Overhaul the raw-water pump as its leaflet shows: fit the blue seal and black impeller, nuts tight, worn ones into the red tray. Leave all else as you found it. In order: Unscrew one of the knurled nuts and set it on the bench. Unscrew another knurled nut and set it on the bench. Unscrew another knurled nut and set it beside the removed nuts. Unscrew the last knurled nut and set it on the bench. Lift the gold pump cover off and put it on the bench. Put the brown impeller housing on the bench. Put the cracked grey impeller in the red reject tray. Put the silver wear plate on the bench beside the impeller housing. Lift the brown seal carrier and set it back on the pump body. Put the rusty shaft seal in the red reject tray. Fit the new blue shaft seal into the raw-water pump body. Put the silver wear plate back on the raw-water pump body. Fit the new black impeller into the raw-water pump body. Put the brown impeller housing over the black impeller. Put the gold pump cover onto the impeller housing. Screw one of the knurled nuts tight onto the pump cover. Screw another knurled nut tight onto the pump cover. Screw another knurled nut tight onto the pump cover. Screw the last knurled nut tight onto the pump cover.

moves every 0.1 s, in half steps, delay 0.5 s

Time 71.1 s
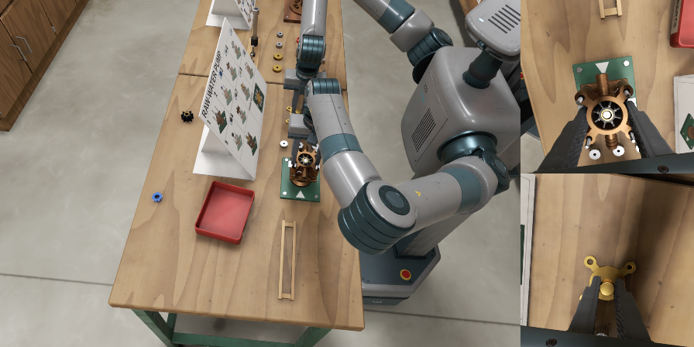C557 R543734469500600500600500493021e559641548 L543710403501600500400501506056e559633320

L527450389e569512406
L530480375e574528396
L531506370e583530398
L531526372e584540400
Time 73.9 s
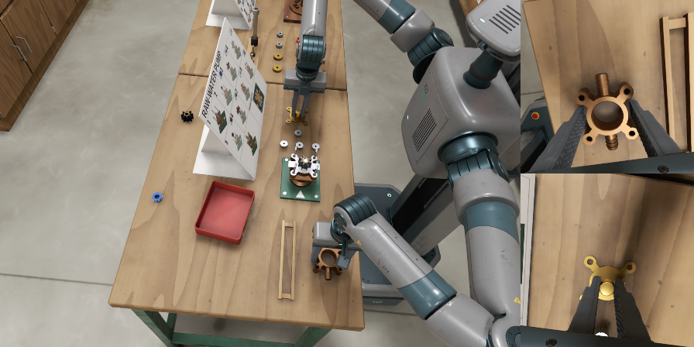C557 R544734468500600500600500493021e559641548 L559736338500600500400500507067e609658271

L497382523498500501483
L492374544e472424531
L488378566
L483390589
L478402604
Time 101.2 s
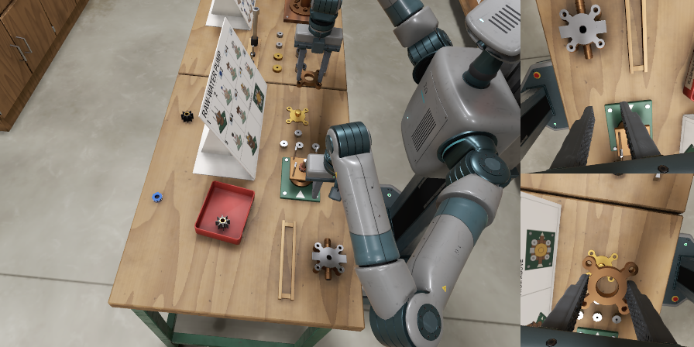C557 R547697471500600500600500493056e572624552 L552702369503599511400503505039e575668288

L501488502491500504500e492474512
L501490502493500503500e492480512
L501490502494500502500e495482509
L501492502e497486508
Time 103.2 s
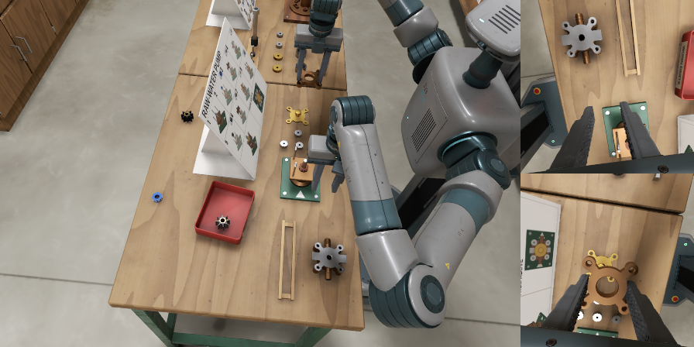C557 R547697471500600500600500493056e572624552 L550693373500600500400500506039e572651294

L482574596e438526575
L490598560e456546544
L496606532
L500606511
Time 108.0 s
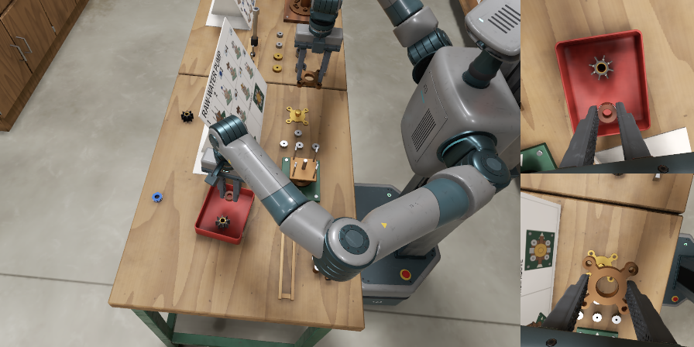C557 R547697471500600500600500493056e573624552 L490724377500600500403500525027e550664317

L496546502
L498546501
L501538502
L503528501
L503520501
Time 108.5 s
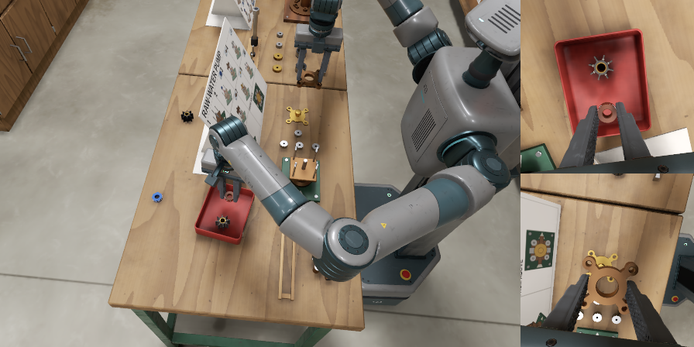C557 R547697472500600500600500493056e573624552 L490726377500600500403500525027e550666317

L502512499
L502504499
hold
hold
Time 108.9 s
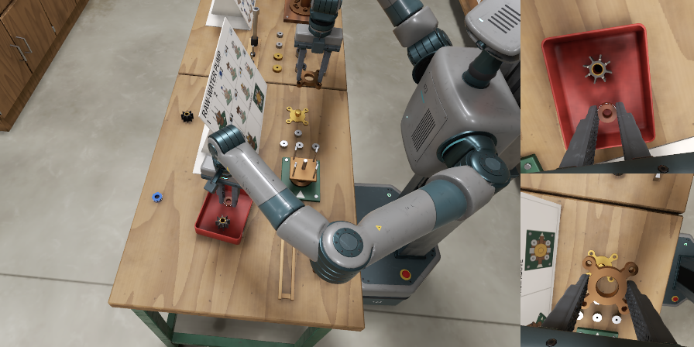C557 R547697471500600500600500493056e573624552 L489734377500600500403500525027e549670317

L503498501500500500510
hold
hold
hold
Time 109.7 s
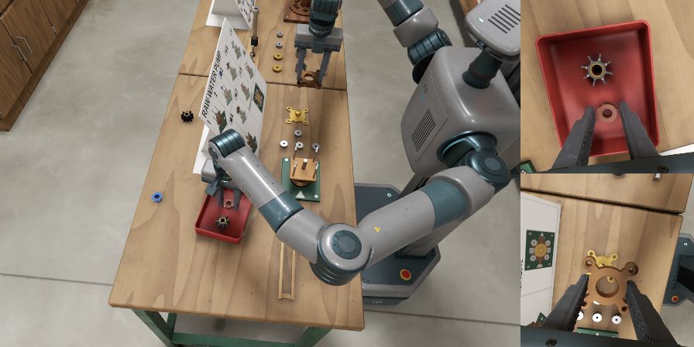C557 R547697471500600500600500493056e573624552 L489736377500600500403500525037e549671317

L483414496500464506503
L452424489502440510500
L420442485505424513500
L393466482508412514500e480482545
L378484482511410515500
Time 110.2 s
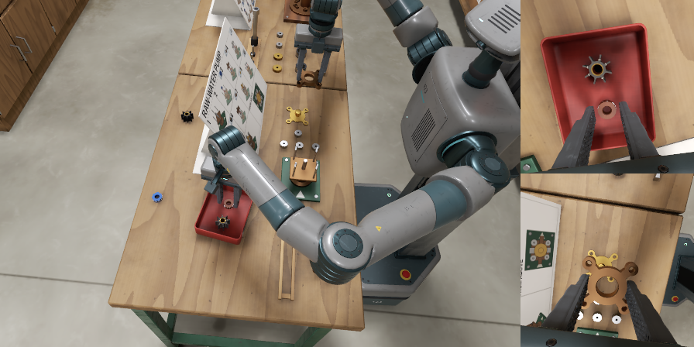C557 R547697471500600500600500493056e572624552 L489730377499600500402499522037e550667317

L372492488511408515500
L370496500513408516500
L372500516515408515500
L376506530516408517500
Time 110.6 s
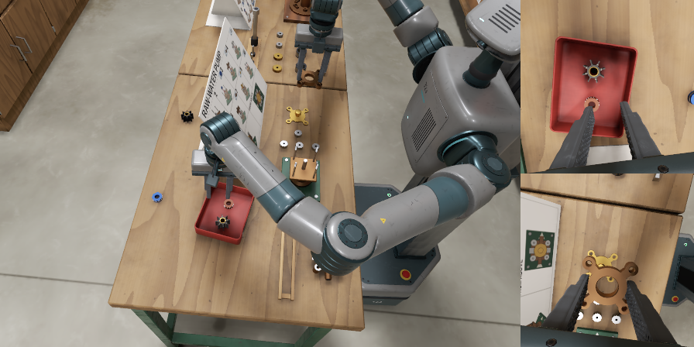C557 R547697471500600500600500493056e572624552 L475719375492600501403493476040e548662321

L384518538518408516500
L394530537520410516500
L423546528521414515500
L451554518521422515500e488534538
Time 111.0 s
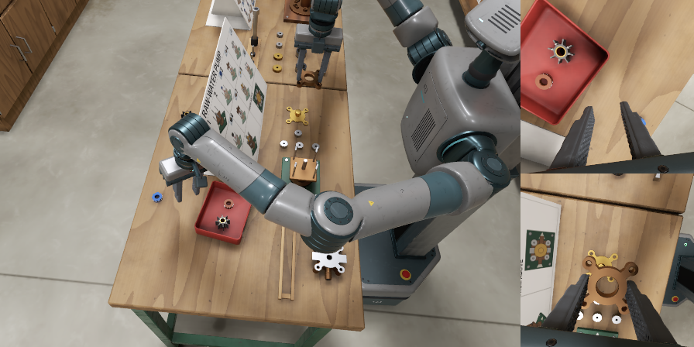C557 R547697471500600500600500493056e573624552 L456718374485599503425490435040e542662334

L477542507515446511500
hold
hold
L503500501501498502500
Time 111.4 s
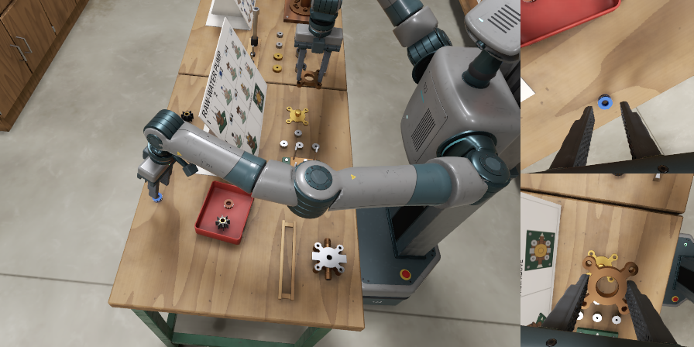C557 R547697472500600500600500493056e573624552 L437724381475597503474496404040e536666354

hold
hold
L510510498
L515524500
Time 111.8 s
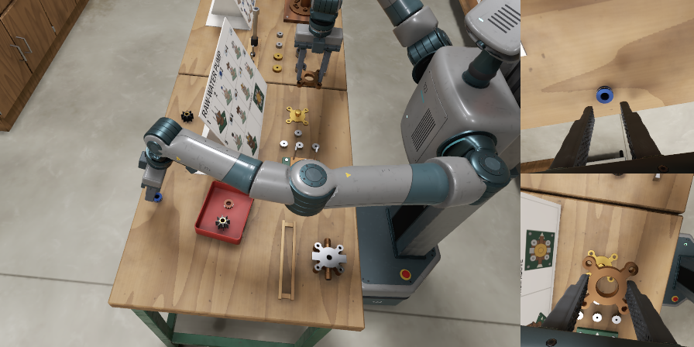C557 R547697472500600500600500493056e573624552 L435728381471596503491500400040e536669353

L515534500
L513536499
L508528499
L506520500
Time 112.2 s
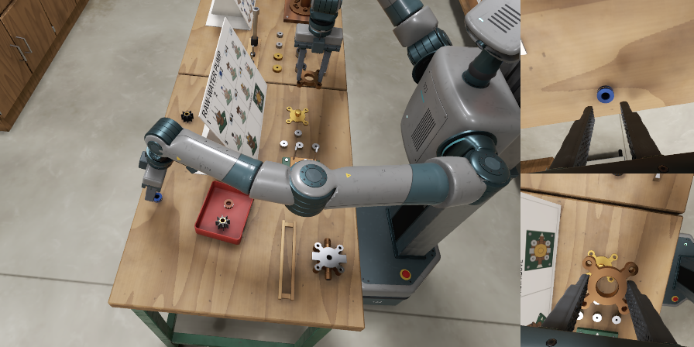C557 R547697472500600500600500493056e573624552 L435729381471596503491500400040e536669353

hold
hold
hold
L504498500500500500460
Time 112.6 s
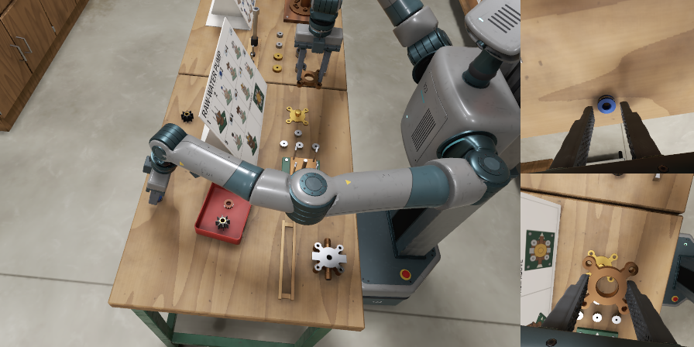C557 R547697472500600500600500493056e573624552 L437735381471596503491500400040e537672349

hold
hold
hold
hold
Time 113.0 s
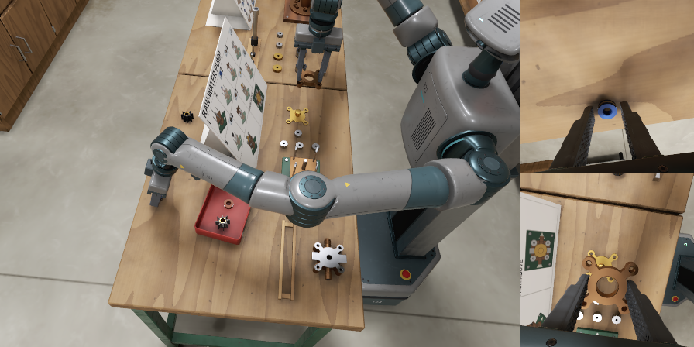C557 R547697472500600500600500493056e573624552 L437736381471596503491500400037e537673349

hold
L502470499
L504438498500502500500
L508398499497514499500
L521378498497526497500
L544384497496538495500e511438485
L570406492495544493500
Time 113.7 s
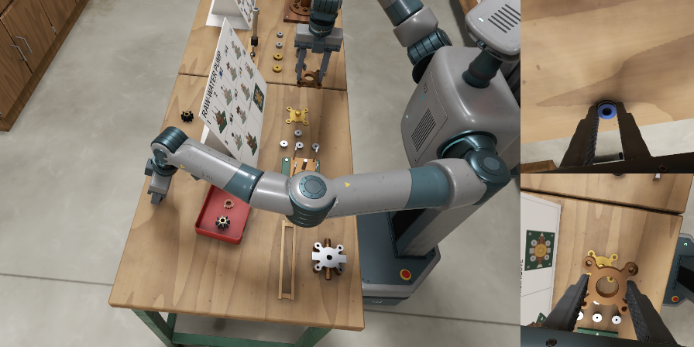C557 R547697472500600500600500493056e573624552 L437736381471596503491500400027e537673349

L600440486497546493500
L622466482497546493500
L640486478499546492500e547498374
L647494478499546492500e552502381
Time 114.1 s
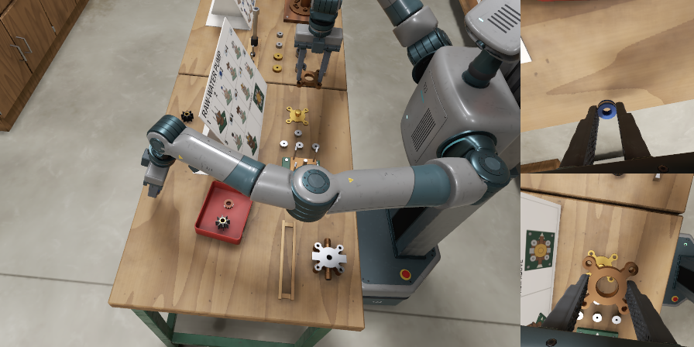C557 R547697472500600500600500493056e573624552 L438720381472596504482499402027e538664348

L653498478499548492500e555506388
L654500479500548494500e558510396
L654500479501548493500e563514400
L654502479501548493500e564514409
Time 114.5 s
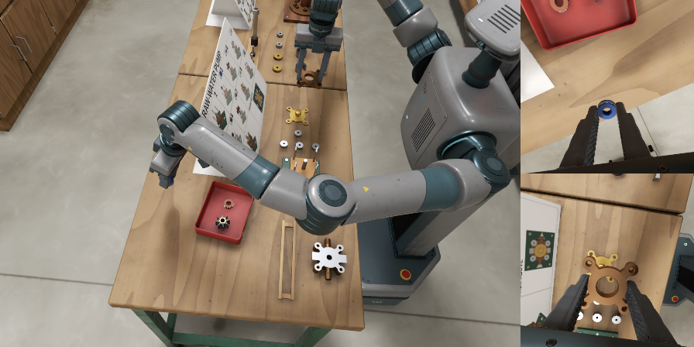C557 R547697472500600500600500493056e573624552 L457710379477597509454497411027e545659329

L654500479502548495500
L652500480502550495500
L652500480503548497500
L652502480503548497500
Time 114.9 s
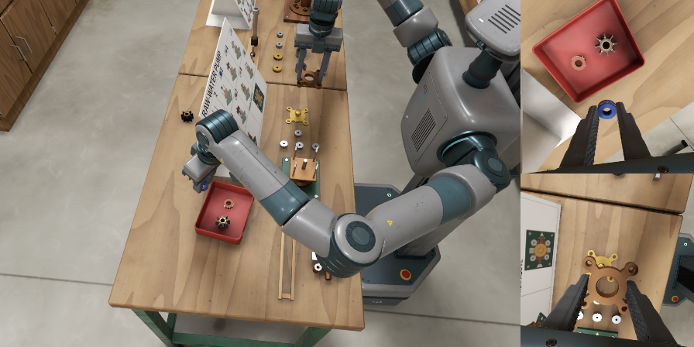C557 R547697471500600500600500493056e573624552 L481710376482597514432498427027e555660310

L652504480503548497500e570516434
L652506480506548498500e575514436
L652510480506548498500
L650518481506548500500
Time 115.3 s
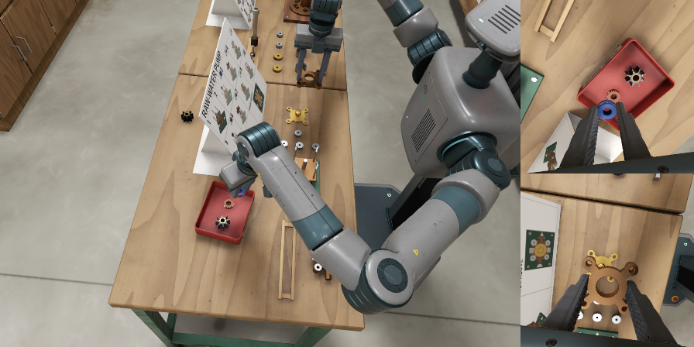C557 R547697471500600500600500493056e573624552 L503710373487598518416499445027e567662296

L636544484506548500500
L614574487506548500500
L579600493506542500500
L546614496506534500500
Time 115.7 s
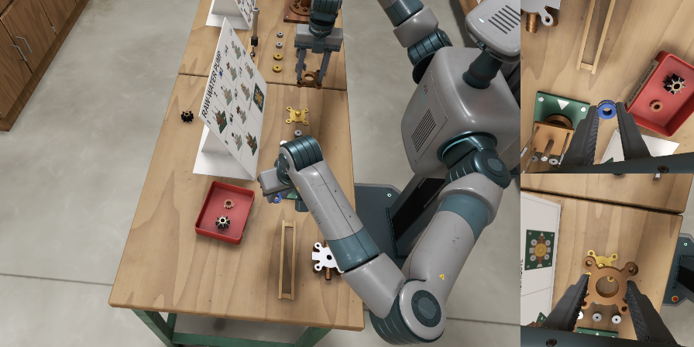C557 R547697471500600500600500493056e572624552 L531711369494597523404500473027e580665284

L523600499504520500500e522542486
L511576500e512528493
L505544502e506510498
Le498506501
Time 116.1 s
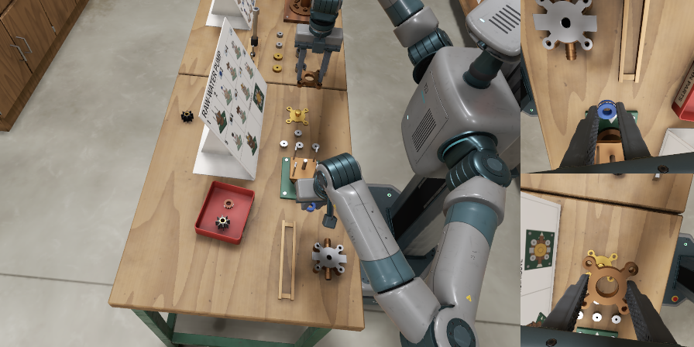C557 R547697471500600500600500493056e572624552 L550721367500596527400500500027e592672277

hold
hold
hold
L503502501500500500510
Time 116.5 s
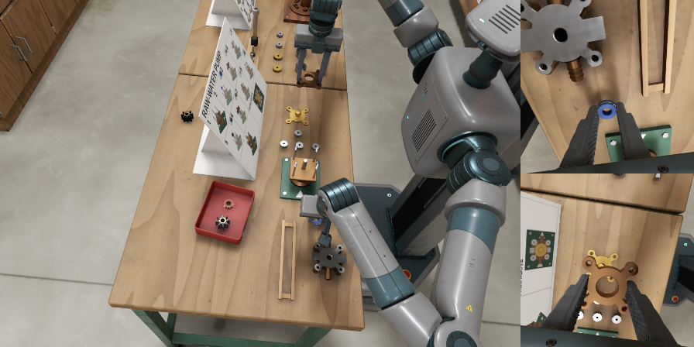C557 R547697471500600500600500493056e572624552 L553735367503596529400500508027e595677275

hold
hold
hold
L501486502
L501462502
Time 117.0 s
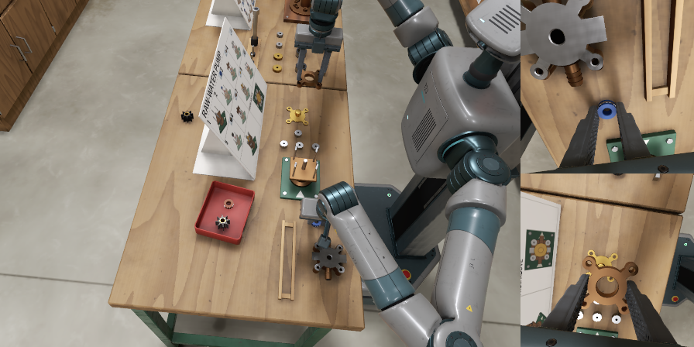C557 R547697471500600500600500493056e572624552 L553736367503596529400500509037e595678275

L500442500492500501503
L502434499477500503500
L503452497463500505500
L503488497452500505500
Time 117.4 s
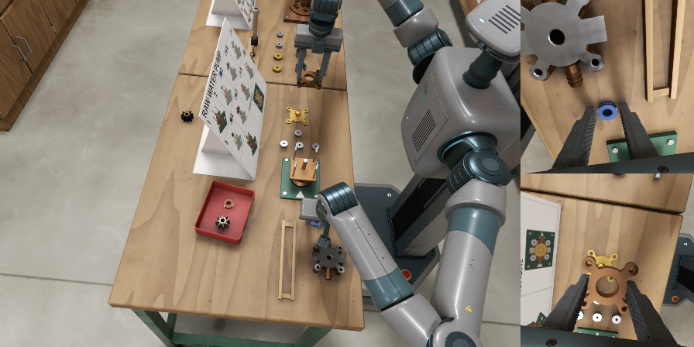C557 R547697471500600500600500493056e572624552 L553736367502596529400500509037e595678275

L501514497456500503500
L501518497470500502500
L502510499486500502500
hold
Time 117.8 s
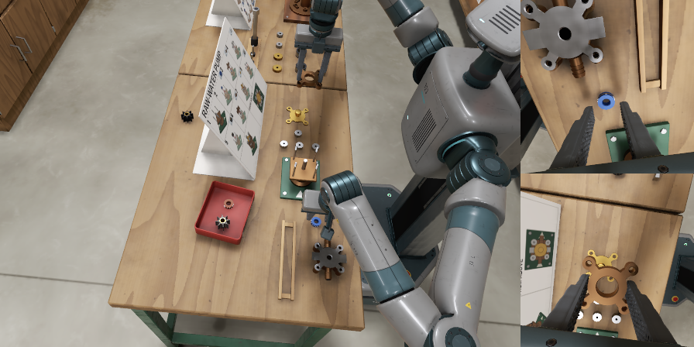C557 R547697471500600500600500493056e572624552 L553727366501599517400499509040e589673278

hold
hold
hold
hold
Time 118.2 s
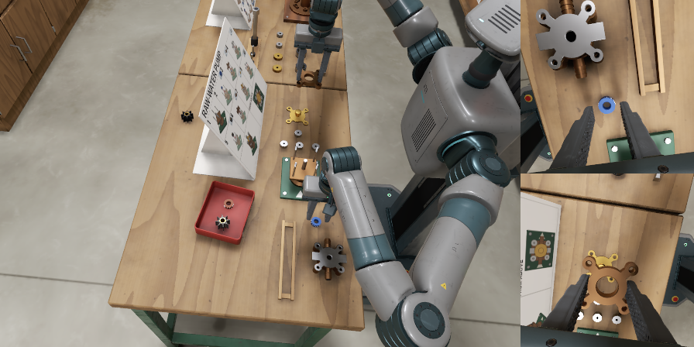C557 R547697471500600500600500493056e572624552 L553729366500600500400500508040e578670285

hold
L501498502
hold
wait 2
L503510501
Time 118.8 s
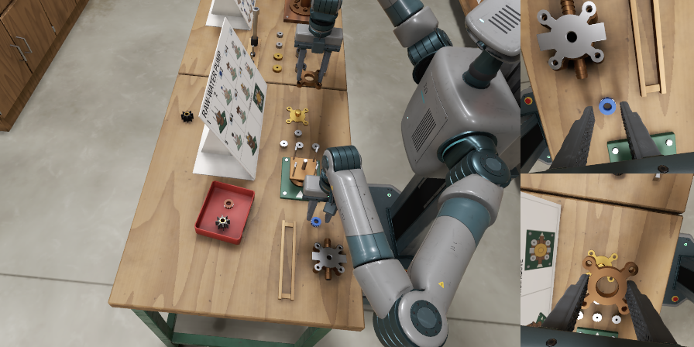C557 R547697471500600500600500493056e572624552 L553730366500600500400500509040e578670286

L503522501
L503532501
L503534501
L503528501e501510497
L503520501
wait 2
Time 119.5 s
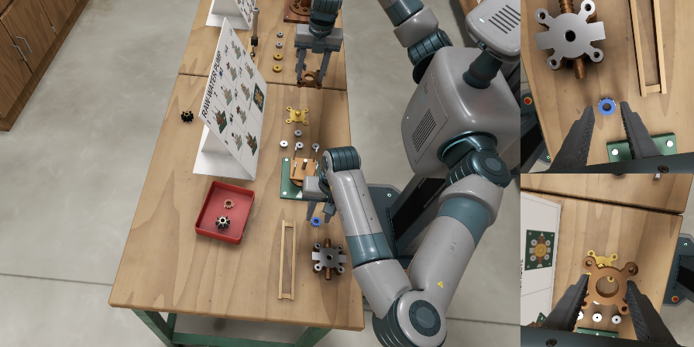C557 R547697471500600500600500493056e572624552 L553732366500600500400500509040e577672286

hold
L502498499500500500460
hold
hold
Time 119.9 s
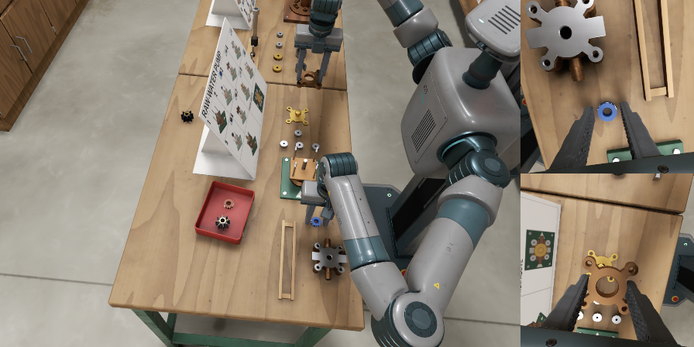C557 R547697471500600500600500493056e573624552 L553737366500600500400500509040e578673285

hold
hold
hold
L503472501
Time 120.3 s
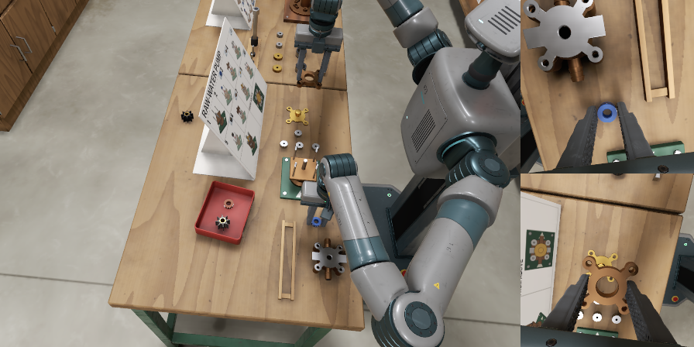C557 R547697471500600500600500493056e573624552 L553737366500600500400500509027e578673285

L501442502
L500406504
L501382508
L499370518
L497366529e475422534
L494368544
L489374557500498500500
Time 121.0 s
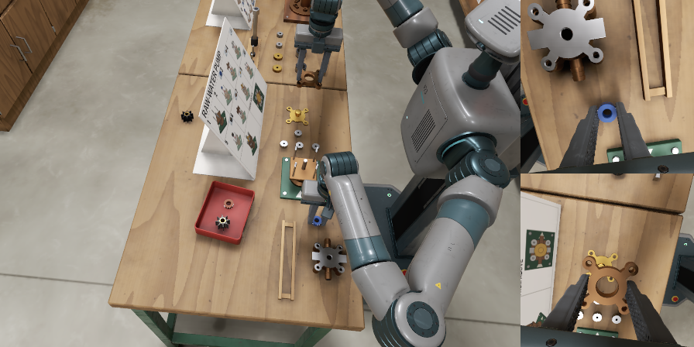C557 R547697471500600500600500493056e573624552 L552729366500600500400500508027e578669286

L485386573
L480400588
L477426607
L476458618e432452608
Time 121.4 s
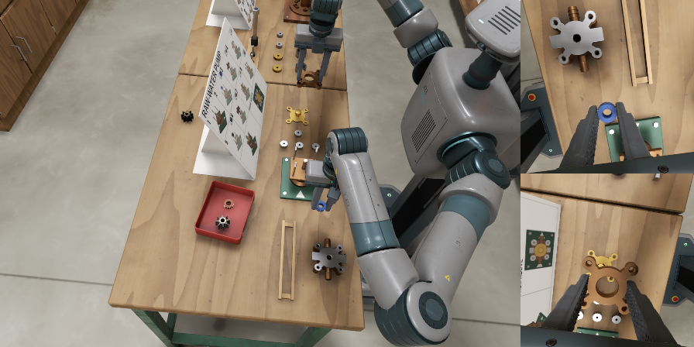C557 R547697471500600500600500493056e572624552 L552711369500600500400500509027e574657290

L474504615500498500500e434478601
L479546600e441506583
L485582567e454532551
L493598540
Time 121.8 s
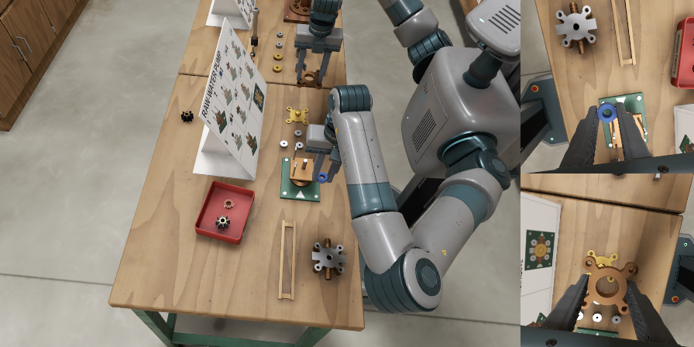C557 R547697471500600500600500493056e572624552 L548691384500600500400500508027e565645304

L498594516
L502576504
L502546499
hold
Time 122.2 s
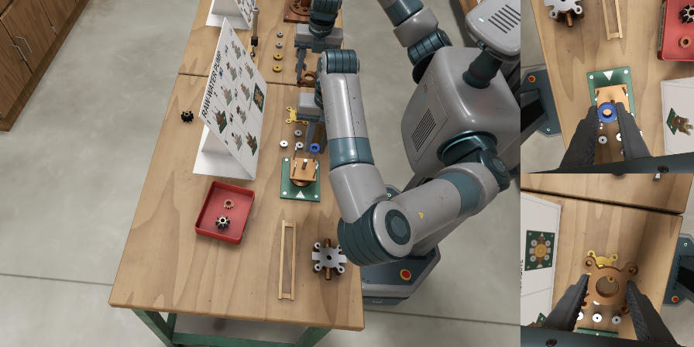C557 R547697472500600500600500493056e572624552 L544695401500600499400500507027e555643319

hold
hold
hold
hold
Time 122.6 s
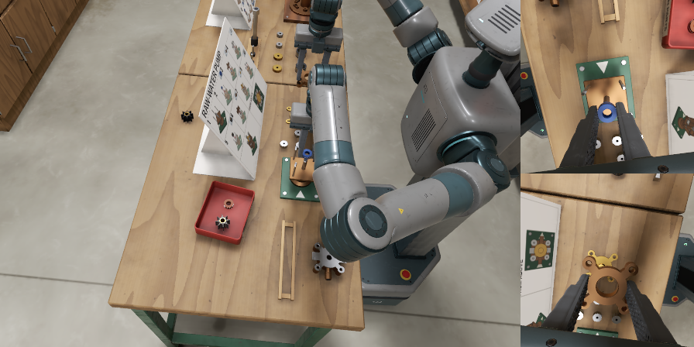C557 R547697471500600500600500493056e573624552 L543709403500600500400500507027e552651319

hold
hold
L503498497
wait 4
L503500501
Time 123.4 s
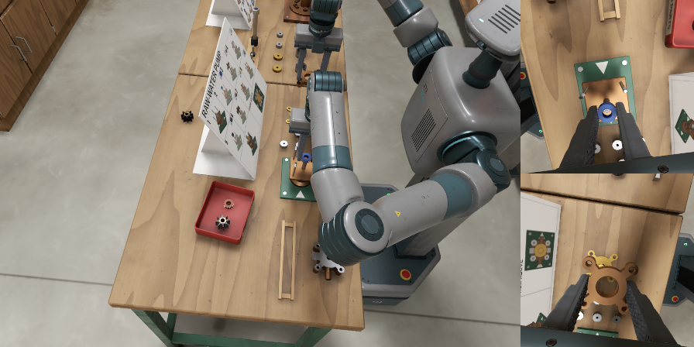C557 R547697472500600500600500493056e573624552 L543710403500600500400500507027e552651319

L501504502
L501510502
L503516501
L503526501
L503538501
L500550500
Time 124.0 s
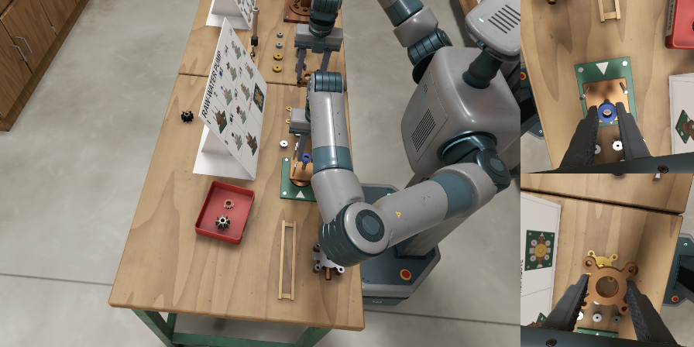C557 R547697472500600500600500493056e573624552 L543710403500600500400500507027e552652319

L500548500
L501536502
L501526502
hold
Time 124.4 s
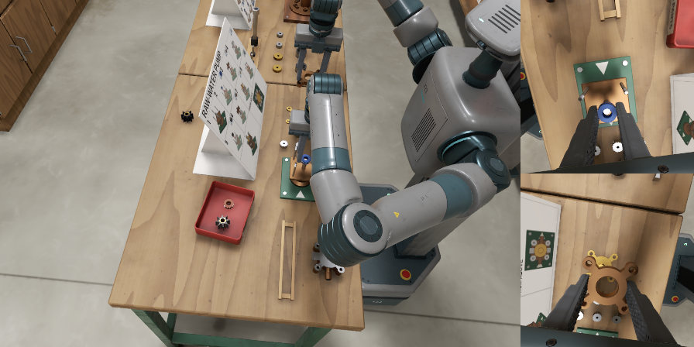C557 R547697472500600500600500493056e572624552 L543714403500600500400500507027e551654319

L500506500
hold
hold
hold
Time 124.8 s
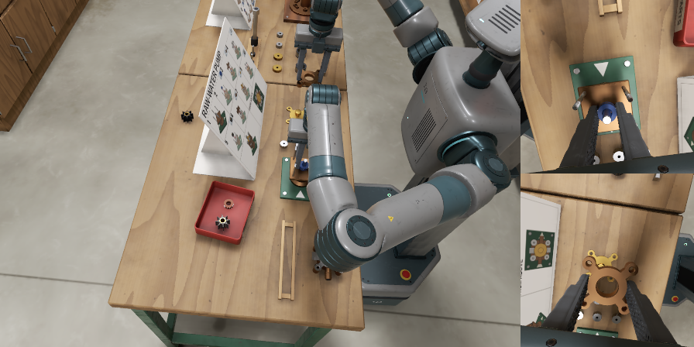C557 R547697471500600500600500493056e572624552 L543721403500600500400500507027e550658319

L500502500500500500510
hold
hold
hold
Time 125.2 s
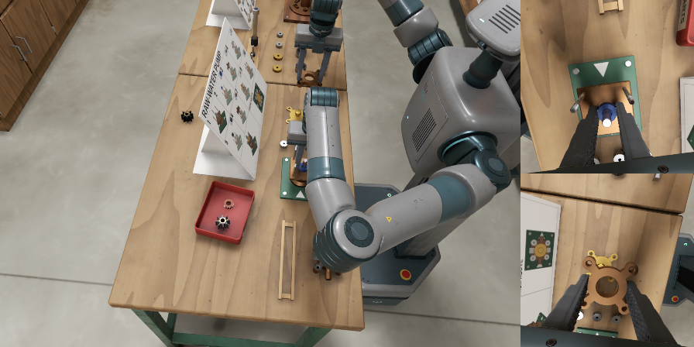C557 R547697472500600500600500493056e572624552 L543721403500600500400500507027e550659319

L504484500
L504460500
L502432499
L502412499e512448502
R500496485 L504400498e514442503
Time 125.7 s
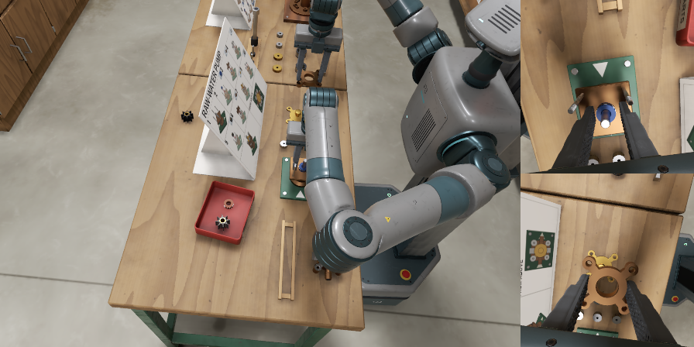C557 R547697472500600500600500493056e572624552 L543722403500600500400500507037e550659319

R500498459 L505394496e517440504
R496498424 L507394480500500500540e524446490
R494500392 L513396453500500500540e536454468
R491498369 L519412421500500500540e551470440
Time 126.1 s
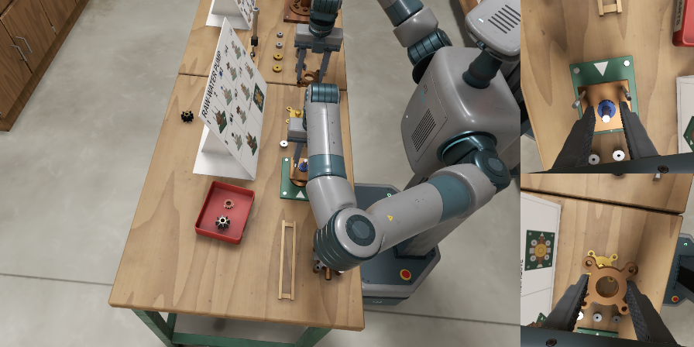C557 R547697472500600500600500493056e573624552 L543713403500600500400500507037e551654319

R493500358 L526440392500500500534e564492415
R494500355 L530470375
R495500357 L532494370
R493500358e459494365 L532514370
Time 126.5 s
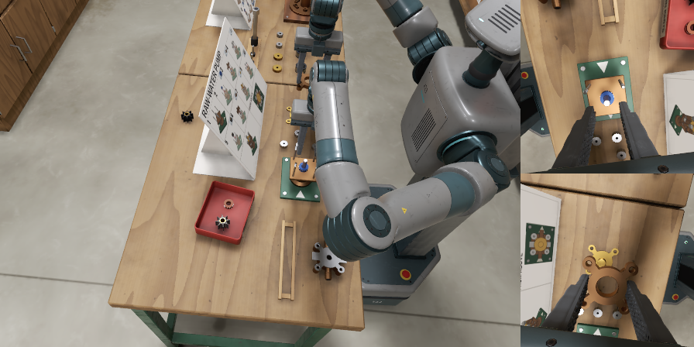C557 R546697462500600500600500493056e567621543 L544696400500600500400500507070e555644318

R492500360e467496364 L533532371
R493502362e472502364 L532544374
R493508364e478510368 L530556379
R495514383e483516386 L529566386
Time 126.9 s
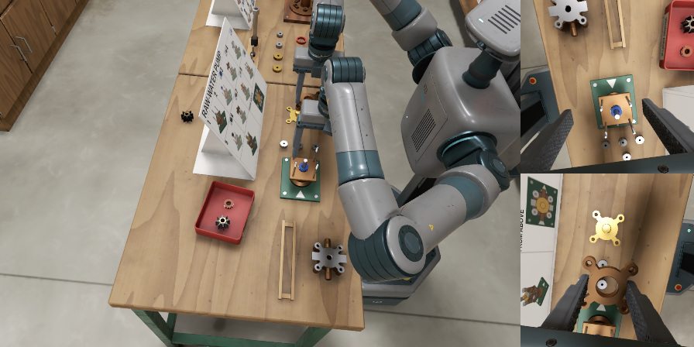C557 R545698438500600501600500493056e559618520 L548689381500600501400500507104e567644302

R495524415e486520415 L527576393
R496524450e489518448 L525588403
Re492514475 L523600419
L519604440
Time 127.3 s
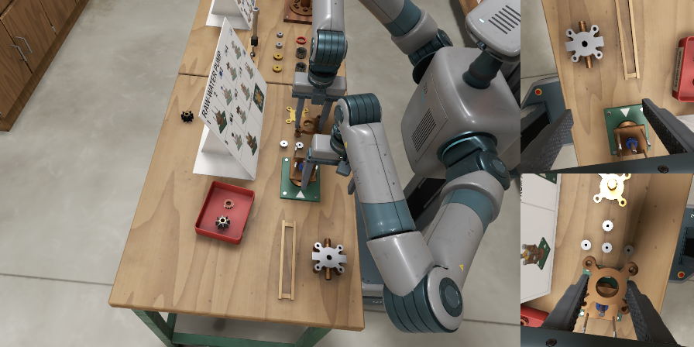C557 R544699414500600501600500493056e554617497 L553695360500600501400500507104e583654285

L512596462
L508572482
L504542494
hold
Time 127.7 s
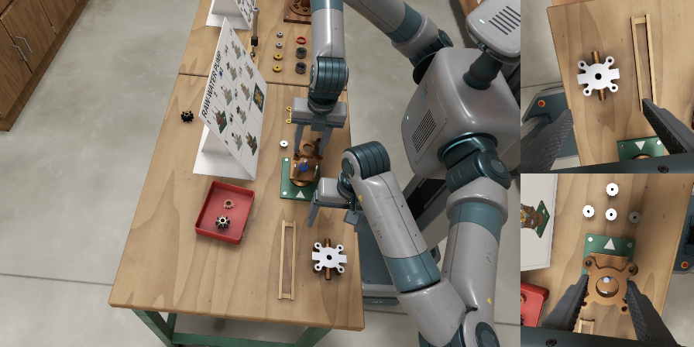C557 R543703403500600501600500493056e552620486 L557710343500600501400500507104e600666274

hold
hold
hold
hold
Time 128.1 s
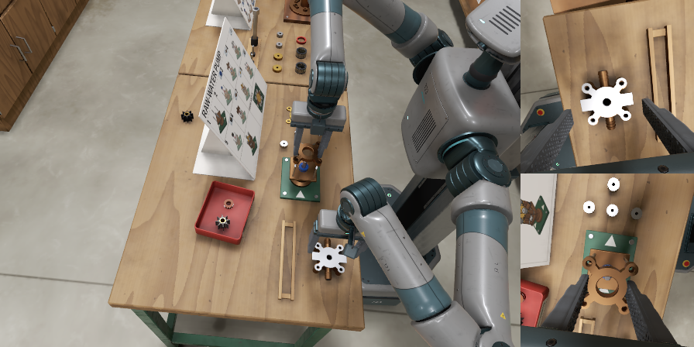C557 R543703402500600500600500493056e552620486 L559724338501600500400501507104e607672270

hold
L502496504
hold
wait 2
R503500501 L503510503
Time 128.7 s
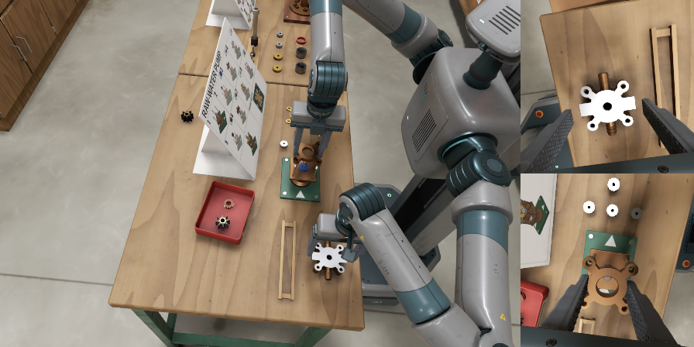C557 R543703403500600500600500493056e552620486 L558724337500600500400500507104e607672270

R503504501 L503522501
R503510501 L503532501
R503514501 L501534502
R503526503 L502528504
R503540503 L503518501
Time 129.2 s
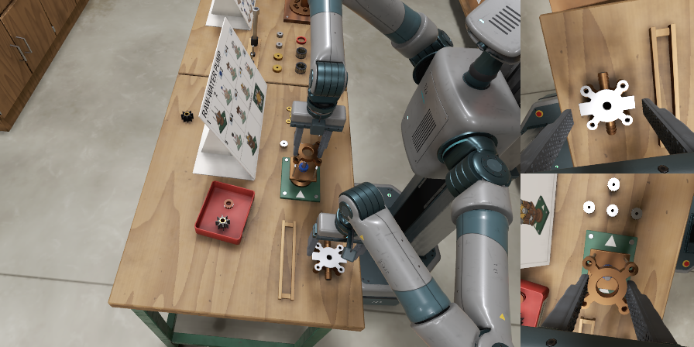C557 R543703402500600500600500493056e552620486 L558725338500600500400500507104e607672270

R503550503 L503510501
R503554501
R503554501e485526491
R503552501e485526491
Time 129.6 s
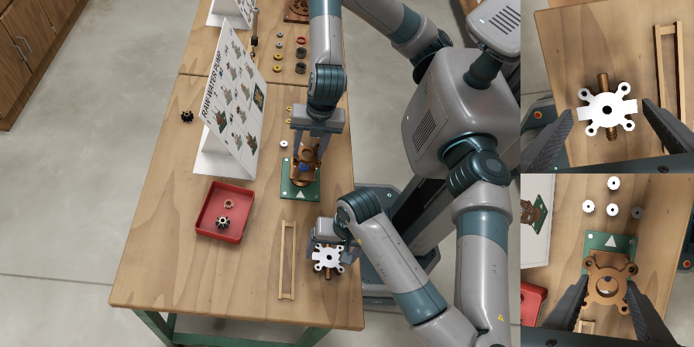C557 R543706402500600500600500493056e551621485 L558730338500600500400500507104e607674270

R503540503e488520492
R503526503e491516495
R503512501e497508497
Re497506497
